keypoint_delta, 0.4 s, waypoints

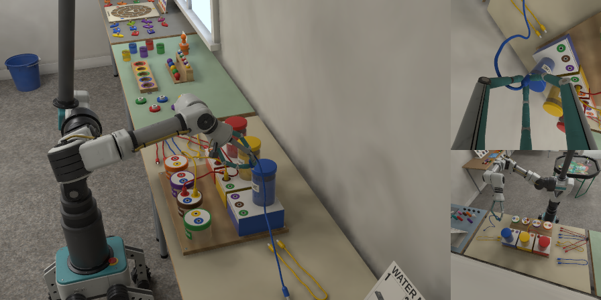R 53 907 1344, 59 78 21, -61 26 75, 13, tips 0 -12 197, 13 9 199, -10 6 198. Base. Camera 1224, -2 54 84, 100 3 0

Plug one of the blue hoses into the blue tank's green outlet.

R485602559496502506501500498t500520493i473484487m525485488 B500500500
